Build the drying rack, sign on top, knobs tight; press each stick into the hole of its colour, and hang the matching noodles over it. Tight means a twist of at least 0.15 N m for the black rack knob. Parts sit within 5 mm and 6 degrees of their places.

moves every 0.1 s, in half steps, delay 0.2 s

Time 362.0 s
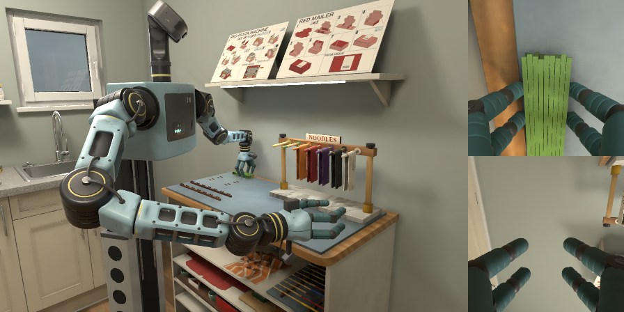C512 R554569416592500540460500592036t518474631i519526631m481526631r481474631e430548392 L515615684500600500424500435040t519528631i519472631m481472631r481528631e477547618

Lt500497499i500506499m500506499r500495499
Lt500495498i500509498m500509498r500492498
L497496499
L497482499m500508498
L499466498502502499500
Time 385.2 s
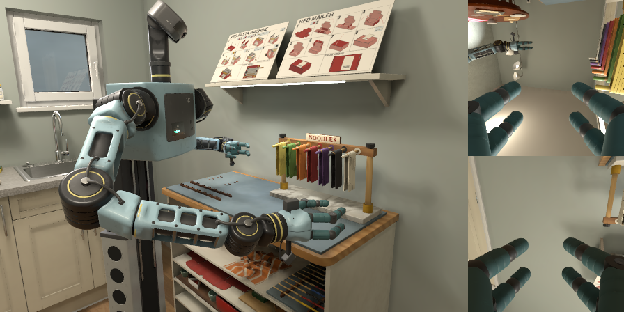C512 R554569416592500540460500592036t518474631i519526631m481526631r481474631e430548392 L507565593540499408592495540052t519534631i519466631m481466631r481535631e424549601

hold
hold
hold
hold
hold
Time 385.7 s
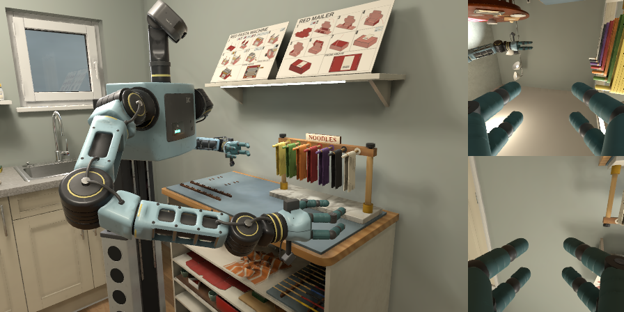C512 R554569416592500540460500592036t518474631i519526631m481526631r481474631e430548392 L507565593540499408592495540052t519534631i519466631m481466631r481535631e424549601

done
